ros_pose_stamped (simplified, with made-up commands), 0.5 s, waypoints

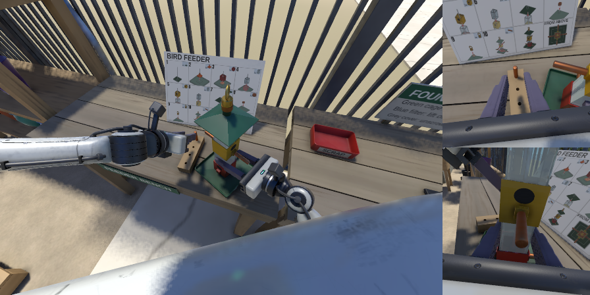R 426 -90 96, 79 56 -24, 58 -82 0, 52. L 521 27 120, 63 -38 -67, -47 -88 6, 32. Base. Head -12 54. Camera 142 -16 542, 58 -12 -81, -21 -98 0
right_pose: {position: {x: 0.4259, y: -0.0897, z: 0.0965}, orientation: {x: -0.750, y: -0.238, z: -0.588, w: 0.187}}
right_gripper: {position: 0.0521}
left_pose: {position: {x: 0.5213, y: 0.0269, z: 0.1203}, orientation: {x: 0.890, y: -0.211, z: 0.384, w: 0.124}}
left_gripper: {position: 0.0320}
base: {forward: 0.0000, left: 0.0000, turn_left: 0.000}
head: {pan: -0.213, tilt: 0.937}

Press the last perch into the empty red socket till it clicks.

right_pose: {position: {x: 0.4269, y: -0.0889, z: 0.0966}, orientation: {x: -0.750, y: -0.238, z: -0.588, w: 0.187}}
right_gripper: {position: 0.0447}
left_pose: {position: {x: 0.5247, y: 0.0254, z: 0.1067}, orientation: {x: 0.877, y: -0.227, z: 0.411, w: 0.108}}
